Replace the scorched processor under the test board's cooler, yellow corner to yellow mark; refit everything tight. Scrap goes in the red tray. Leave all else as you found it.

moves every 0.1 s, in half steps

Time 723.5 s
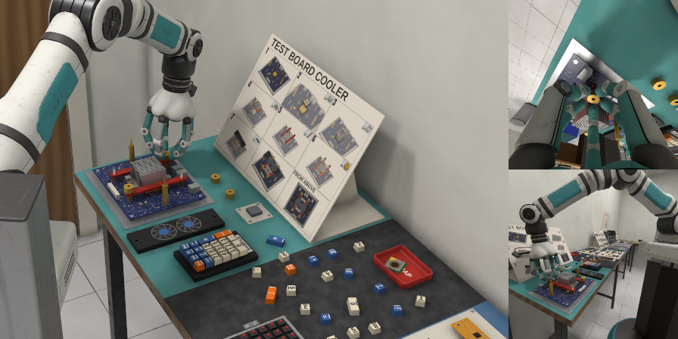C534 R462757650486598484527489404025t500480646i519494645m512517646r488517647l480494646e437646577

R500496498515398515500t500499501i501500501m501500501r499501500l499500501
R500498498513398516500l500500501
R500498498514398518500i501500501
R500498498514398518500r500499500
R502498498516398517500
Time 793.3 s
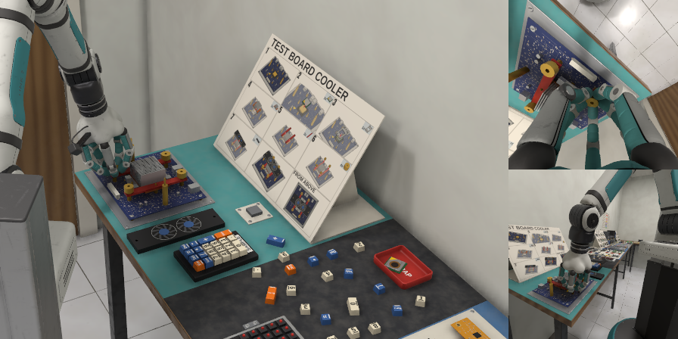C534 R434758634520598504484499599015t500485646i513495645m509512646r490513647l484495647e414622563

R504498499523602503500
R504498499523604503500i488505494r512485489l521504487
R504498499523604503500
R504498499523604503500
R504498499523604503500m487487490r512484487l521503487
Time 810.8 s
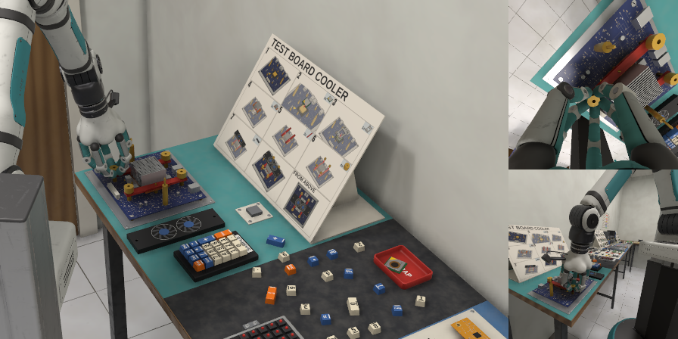C534 R434759634520598504538496408014t500483646i516496647m509512646r494512646l485499646e414622563

Ri487511490m485491490r501481489
Ri485508490m493489492r501482490l521491489
Rt500510495i488500494m497491495r504490494l515498492
Rt500503499i496498499m502498500r504500500l504503498
Rt500499501i500497501m504500502r504507503l497505501
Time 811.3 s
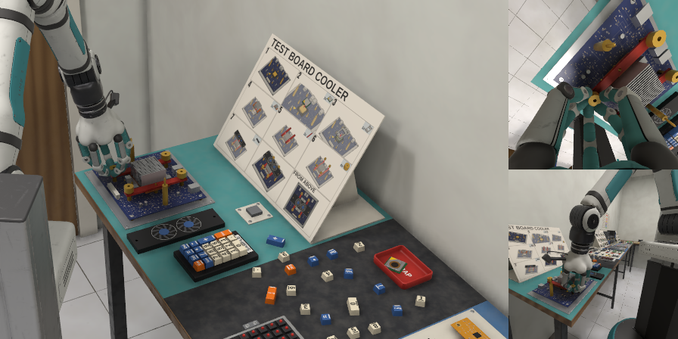C534 R434759634520598504537496407014t500484646i518504646m500515644r488504644l488493645e414622563

Rt500498500i500497500m504500501r503507502l498503500
Rt500498500i500497500r503506501l498503500
Rt500498500i500498499m503499500r503505500l498502499
Rt500497500i502498500m505500500r502504500l497502500
Rt500498500r503504499l497501499
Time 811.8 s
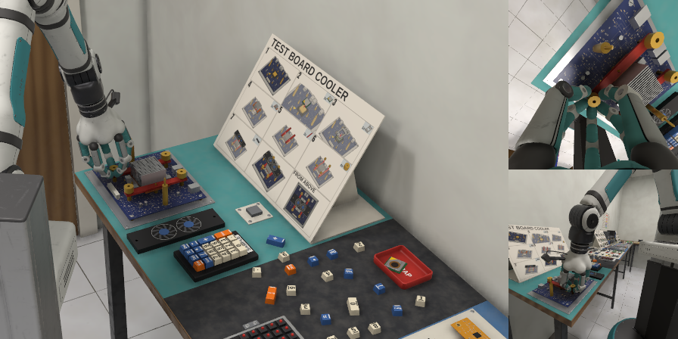C534 R434759634520598504536496407020t500481646i519502646m503518645r488512646l484496646e414622563

R502496498i502499500m503500499
R502486498
R502476498
R502470498m499500500r501500499
R502474498i500499500m500500501r500500499l500499501
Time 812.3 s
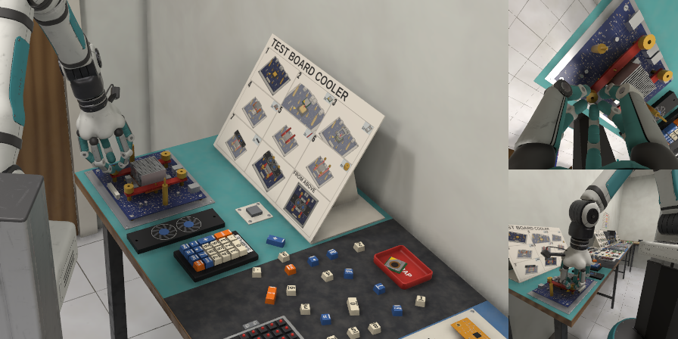C534 R434755634521598504537496407022t500479646i521501646m506518644r491516645l481497645e414620561

R502484498i500496500m503500501r498501500l499498501
R502494498i499495500m505500501r497502501l499498501
Ri499495501m505500502l499498501
Rt500499500m504500501r498501501
Ri501498501r499501501l498499501
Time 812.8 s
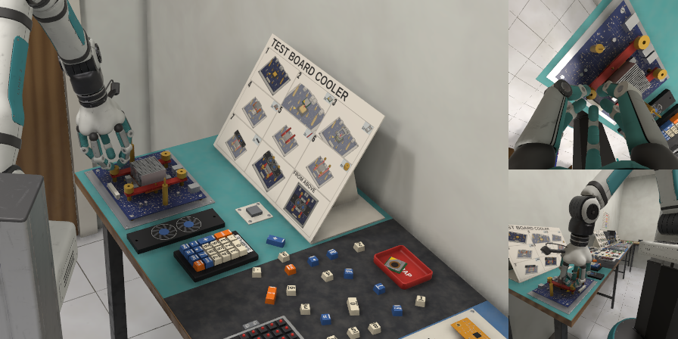C534 R434753634521598504537496407026t500479646i521495647m511517647r488517646l480494646e413619560

Rt500490504i513495505m507508503r494508504l487495505
Rt500469507i543485506m519526507r481526507l464488507
Rt500446504i574475493m528538505r470540505l431477496
Rt500449498i573475481m530540499r468544498l421474479
Rt500463493i548484480m525534493r476533493
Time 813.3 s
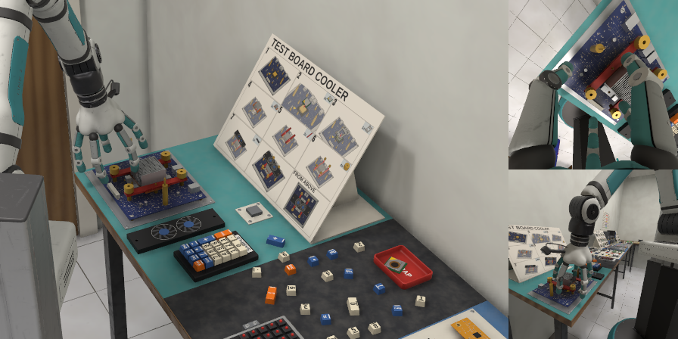C534 R434753634521598504537496407118t500429652i586472647m538552653r461554653l418473649e413619560

Rt500479494
Rt500490497i511496491l489496491
Ri507498494
Rt500502500i506498495m500501500
R500492498t500508500m498497500r502497500
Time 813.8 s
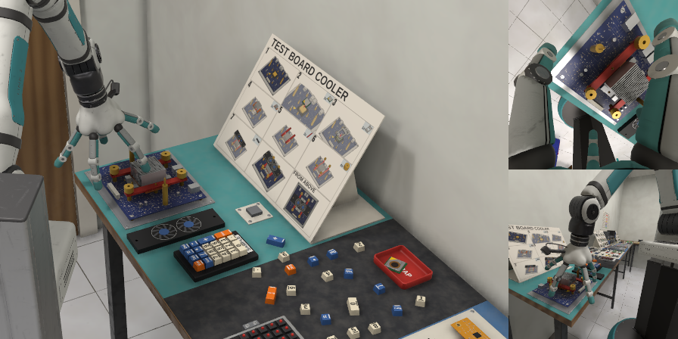C534 R434753634521598504537496407158t500409647i611464630m553573647r448572647l388463630e413619560

R500484498t500511500m496494500r504494500l499500499
R503478495t500512500m494492500r506492500
R508476490500500502500t500509500m494492500r506492500
R515474485t500507500m494491500r506491500
R524474477499498504500t500505500m494491500r506491500
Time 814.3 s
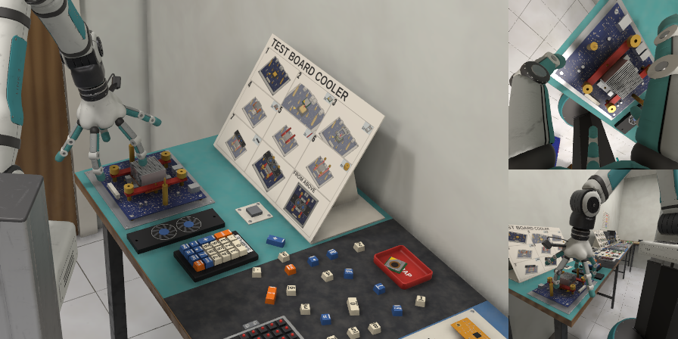C534 R436748633520598505537497407134t500425647i613463629m545561647r456561647l389464631e414617556

R530478467499496504500t500504500m494491500r507491500
R537486460497496505500t500505500m493491500r507491500
R542492455497496507500t500506500m493491500r507491500
R545494452497496507500t500508500m493491500r507491500
R545500450497496507500t500508500m493491500r507491500
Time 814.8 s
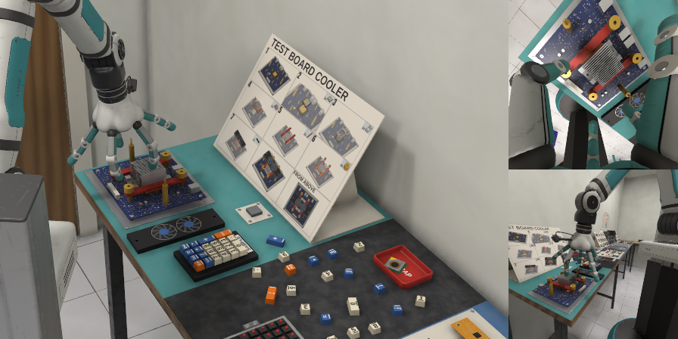C534 R444745624515599503540497409109t500433647i613463629m536549647r465549647l389464631e418613548

R545504452497496507500t500508500m493491500r507490500
R545508452499496506500t500508500m493491500r506491500
R545510450499496506500t500508500m497496500r503496500
R545510452497496507500t500509500m498496500r502497500
R545512452497496507500t500510500
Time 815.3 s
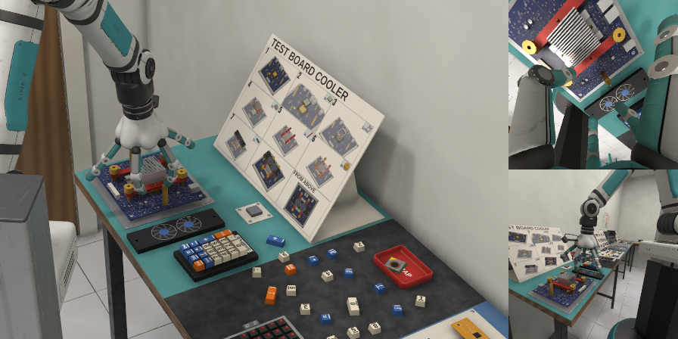C534 R457747610508600502544498410081t500447647i613463629m527538647r473537647l389464631e424611544

R543516452497494507500t500505500
R541520453499496506500t500505500
R538522455499496504500t500505499i499501501m497496499r503496499l499500499
R537522460499496504500t500503500i500500501m499500500r500499500l498499498
R530524465499496504500
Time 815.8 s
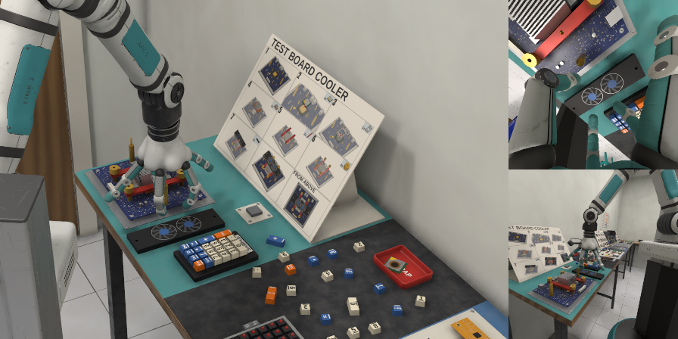C534 R468752598502600501548500412070t500456647i613463629m525534647r475534646l389464631e431612542

R525526472499498504500t500499500
R516522480m501501500r500501500
R511520485i501500499r500501500
R506516491500498500500
R503514495
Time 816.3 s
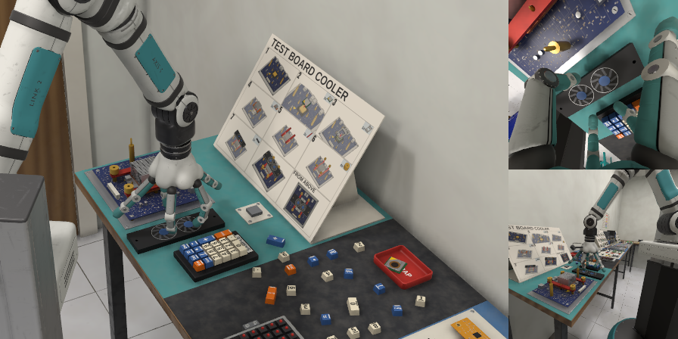C534 R472759593500600501550500413073t500455647i611464631m526536647r474536647l387463629e435615544

R502508498500500500500
Ri502499498
R500498498
hold
hold
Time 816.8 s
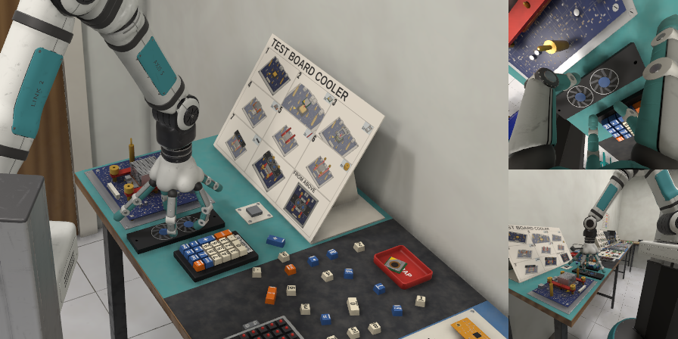C534 R472760593500600500550500413073t500455647i613463629m526536647r474536647l387463629e436615545

hold
hold
R498498498
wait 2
R500500498
R499508496
R499518496
R500526498
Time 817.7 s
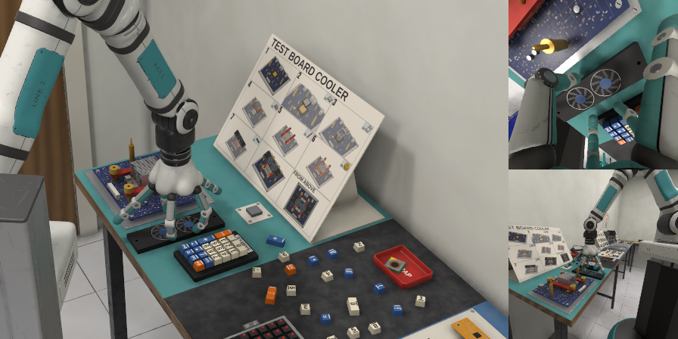C534 R472762593500600500550500413073t500455647i613463629m526536647r474536647l387463629e437616546

R500528500
R500524498
R500516498
R500506498500500500500
hold
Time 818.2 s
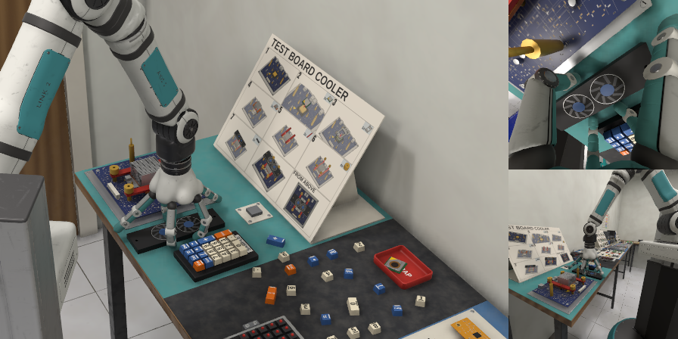C534 R472767593500600500550500413073t500455647i613463629m526536647r474536647l387463629e439619549

hold
Rt500504500m498497500r502497500
Rt500505500m497496500r503496500
Rt500505500m497496500r503496500
Rt500505500m497496500r503496500
Rt500505500m497496500r503496500
Rt500500499m497496500r500499500
